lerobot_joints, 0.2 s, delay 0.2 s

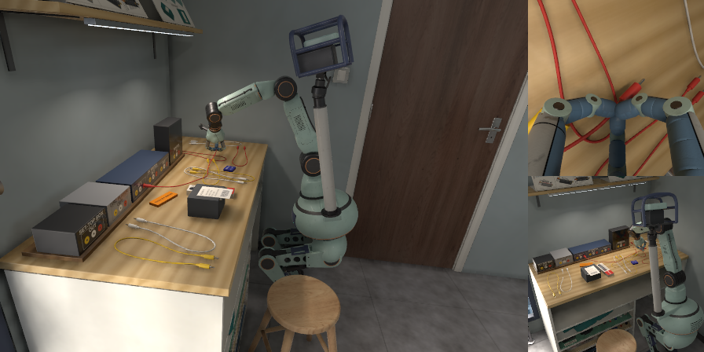R joints -3 6 99 -34 64 164, 482 -101 43, 4 -49 -87, -83 -50 24, 0, tips 0 -7 134, 7 3 130, -5 5 134. Torso joints 18. Base. Camera 157 1449 569, 4 -92 -39, -99 -7 7
{"j1.pos": -3.0, "j2.pos": 6.2, "j3.pos": 98.9, "j4.pos": -33.7, "j5.pos": 64.1, "j6.pos": 164.2, "grip.pos": 0, "thumb_x.pos": 0.0, "thumb_y.pos": -7.3, "thumb_z.pos": 134.2, "index_x.pos": 7.2, "index_y.pos": 3.1, "index_z.pos": 129.7, "middle_x.pos": -5.5, "middle_y.pos": 5.2, "middle_z.pos": 134.3, "t1.pos": 17.9, "forward.pos": 0.0, "left.pos": 0.0, "turn_left.pos": 0.0}

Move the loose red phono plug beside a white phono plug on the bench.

{"j1.pos": -8.4, "j2.pos": -0.9, "j3.pos": 101.1, "j4.pos": -34.2, "j5.pos": 67.3, "j6.pos": 158.7, "grip.pos": 3, "thumb_x.pos": 0.0, "thumb_y.pos": 7.8, "thumb_z.pos": 121.6, "index_x.pos": -5.7, "index_y.pos": -2.6, "index_z.pos": 119.5, "middle_x.pos": 15.5, "middle_y.pos": -8.8, "middle_z.pos": 114.3, "t1.pos": 18.0, "forward.pos": -0.1, "left.pos": 0.0, "turn_left.pos": 0.0}
